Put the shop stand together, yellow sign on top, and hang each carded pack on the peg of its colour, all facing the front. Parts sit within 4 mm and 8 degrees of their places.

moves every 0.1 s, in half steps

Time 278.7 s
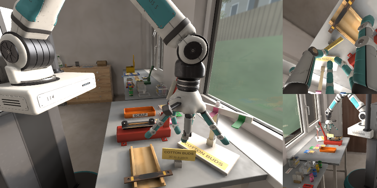C519 R530567339500600501514499599026t500479647i609465633m512517647r488517647l393465634e458434357

R483538501
R494522500i504499496
R497508500500500500500
Ri503499498l496499497
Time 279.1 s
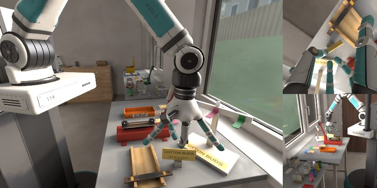C519 R529571339499600500512500599026t500479647i609465633m512517647r488517647l393465634e460436357

hold
Ri504499496
R499506499i503499497l497499497
R499518499
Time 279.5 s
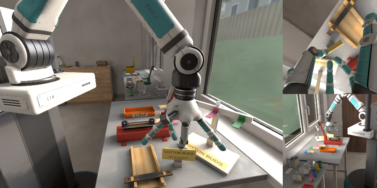C519 R529572339499600500512500599026t500479647i612464630m512517647r488517647l389464630e460436357

R499530499
R497538500l499500499
R497534500500500497500
R497524500
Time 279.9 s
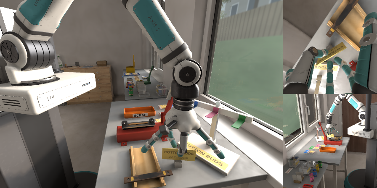C519 R529580340500600500512500599026t500479647i613464629m512517647r488517647l388463629e464440356

R499516499t500504500m498497500r503496500
R499512499t500505500m497496500r504495500
R499508499t500505500m497496500r504495499
Rt500505500m497496500r504495499
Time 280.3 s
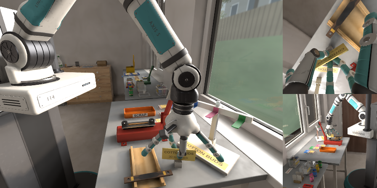C519 R529582340500600500512500599016t500484647i613464629m510514647r491512647l387463629e465442355

Rt500505500m497496500r503495500
Rt500505500m497496500r503496500
Rt500505500m497495500r503495500
Rt500505500m496495500r504494501
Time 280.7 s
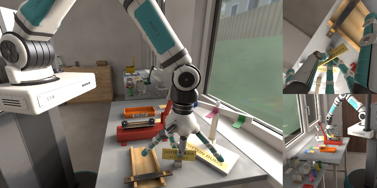C519 R529582340500600500512500599005t500490647i613464629m508509648r494508648l387463629e465442355

Rt500506500m496495500r505494502
Rt500501499m494494501r503497500
Rt500504497i499500501m496496496r505495495l501500501
Rt500508495i495501504m494494493r507492493l505502504
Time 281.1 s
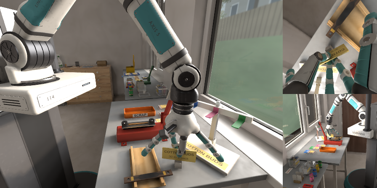C519 R529582340500600500512500599002t500491647i612464630m506507650r494506649l388463630e465441355

Rt500511493i494502505m494493491r508491492l506502505
Rt500510494i494502505l506502505
Ri494502505l506502505
Rt500508495i494502505l506502505
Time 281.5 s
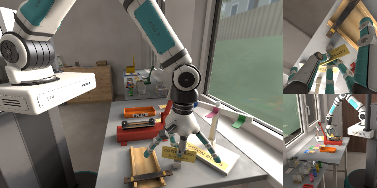C519 R529582340500600500512500599001t500493646i605466636m507508647r494506649l395466636e465442355

Ri494502504l506502504
Ri494502504l506502504
Rt500508496i494502504l506502504
R499490499i493502504l507502504
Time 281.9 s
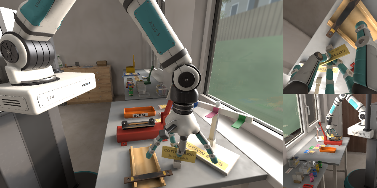C519 R529582340500600500512500599001t500492646i598468641m507508647r494506649l402468641e465442355

R499476499i493502504l507502504
R503456503500504500500
R510436510501510499500t500508495i495502502l505502502
R519420518501518499500
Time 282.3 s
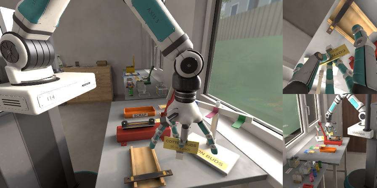C519 R531572341501600500518499598001t500493646i590471644m507508647r494506649l410471644e461437357

R526410525501526499500
R532406530501530499500
R535404530501530499500
R538406530501530499500
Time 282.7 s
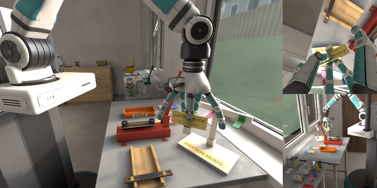C519 R538551348502600501539499592001t500493646i589471645m507508647r494506649l411471645e455431361

R542410531501530499500
R552416532503530497500
R561422532503528497500
R569432532503528494500
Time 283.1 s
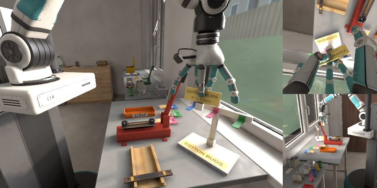C519 R550534355504600501558497581001t500493646i589471645m507508647r494506649l411471645e454430365

R576440530501528493500
R576454527501526493500
R570472524501522493500
R549494518501516493500
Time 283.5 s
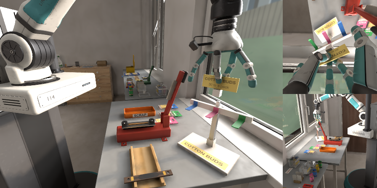C519 R567526361509600500572493569001t500493646i589471645m507508647r494506649l411471645e462436367

R522512509501508496500
R503516500
hold
R497502497
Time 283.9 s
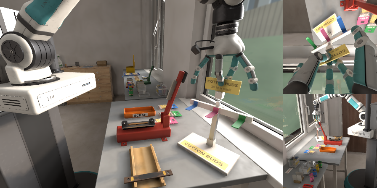C519 R568529361510599501573492568001t500493646i589471645m507508647r494506649l411471645e464438367

hold
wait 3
R496502496
R496506496
R496508496
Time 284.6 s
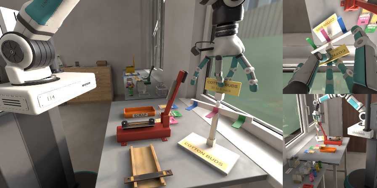C519 R568530361510599501573492568001t500493646i589471645m507508647r494506649l411471645e464438367

R497508497
R497508497
R497508500
R497508500
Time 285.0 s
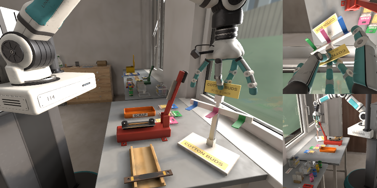C519 R568532361510599501573492568001t500493646i589471645m507508647r494506649l411471645e464439367

R497508500
R497508497
R497508497
R497508497
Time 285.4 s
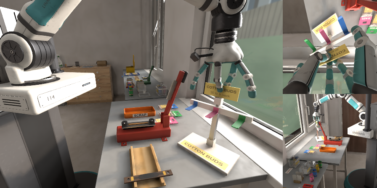C519 R568534361510599501573492568001t500493646i589471645m507508647r494506649l411471645e465439367

R499508499
R497506497501500499500
R494504497503500497500
R493500496503500497500t500507496r506490493
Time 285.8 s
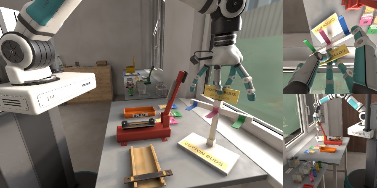C519 R568536361511599501573491568001t500493646i589471645m507508647r494506649l411471645e465439367

R494498497503500497500
R494496497503500497500
R494496495503500497500
R494498495503500497500
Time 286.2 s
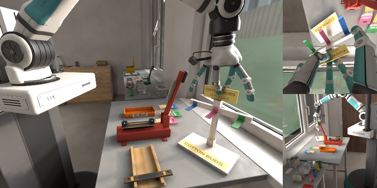C519 R567536360513599503573488568001t500492646i589471645m506507647r494506648l411471645e464438366

R494500495503500497500
R494498497
R494496497503500497500
hold
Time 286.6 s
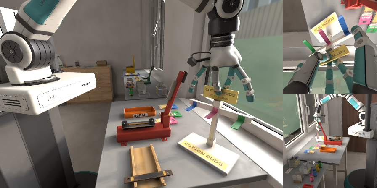C519 R567536360515599505572486567001t500492646i589471645m506507647r494506648l411471645e463437366

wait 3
R497498497
hold
R497500497
hold
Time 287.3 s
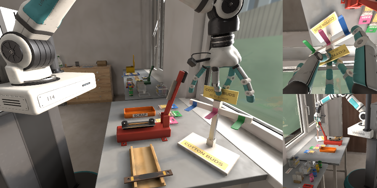C519 R566537360515599505572485567001t500492646i589471645m506507647r494506648l411471645e462437365

Rm493493494r506491494
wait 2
Rt500504498m496496497r503495497
Rt500499500m500500501r501500500
Rm501500500r500501499
R497500497t500499500m501500500r500501499
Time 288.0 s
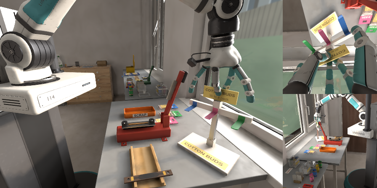C519 R566537360515599505572485567004t500491647i589471645m507508648r493507649l411471645e462437365

Rm500501499r499501499
Rt500499499i502499499m500501499l498499499
Rt500495499i503499499m502504499r497504499l497499499
R497496500t500491500i513496493m504506500r496507499l487496493
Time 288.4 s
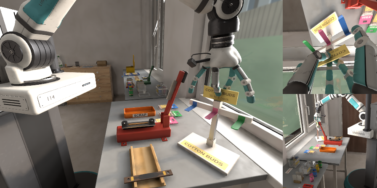C519 R566537359515599505572485567007t500489646i591471644m508510647r492509648l409471644e462437365

R497484500i516495490m504506500l484495490
R496468502500498500500t500499501i515495490m500501500r500502500l485495490
R489450515499490504500t500499500i511496492m501501500r499502500l488496491
R480438533499482510500t500496500i508497494m502503500r498504500
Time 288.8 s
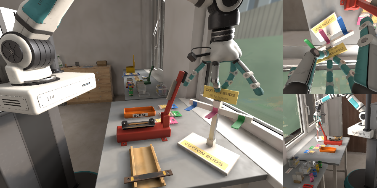C519 R566531361514599505570486570018t500483647i608465633m510514647r490514647l392465633e461435366

R474434555500472514500t500491500m505507500r495507500l496498496
R470438573501464517500t500489500m506509500r494509500l498499498
R479454587501464517500t500489500i502500498m507510500r493510500
R492474599500470514500t500489500m507510500r493510500l499500499
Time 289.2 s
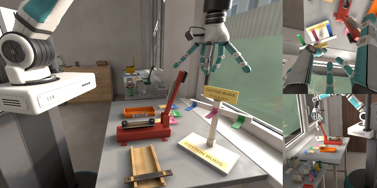C519 R560519376501600507553493584039t500472647i611464631m516522647r484522647l388463630e460434371

R504500602500476511500t500489500i503499497m507510500r493510500
R511520600500482506500t500489500m507510500r493510500
R512536596500486503500t500489500m507510500r493510500
R509546593500488500500t500489500m507510500r493510500
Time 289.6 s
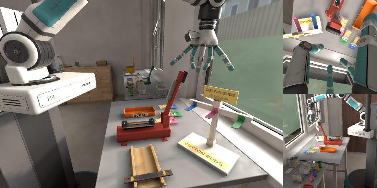C519 R562522398495600506540497591068t500458647i612464630m525534647r476534647l388464629e466441380

R504554589500490500500t500490500m506508500r494508500
R497560585500492500500
R490566581499490499500
R487570578498490496500
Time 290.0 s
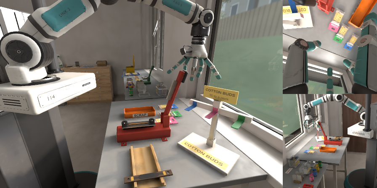C519 R562536417494600504533498594086t500448647i612464630m530541647r470541647l388464629e470448389

R484572576500490497500
R483572574499490499500
R484572573497490497500
R486572574498492496500
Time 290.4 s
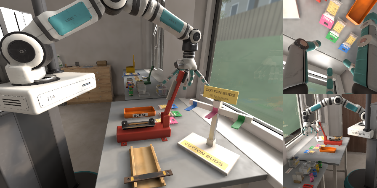C519 R560552434495600502526500597087t500448647i612464630m530542647r470542647l388464629e472455398

R484570576500492494500
R483570574498492496500
R480572574498490496500
R481572573498492496500
